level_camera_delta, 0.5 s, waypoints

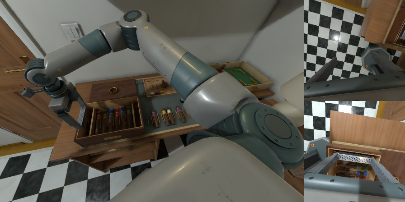R -354 475 294, 0 100 0, -21 0 98, 119. L -555 332 42, 0 100 0, 80 0 60, 128. Base. Head -37 50. Camera 1434, 0 77 64, 100 0 0

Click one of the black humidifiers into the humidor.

R502561500498500510490 L500500500500500500500 E501500
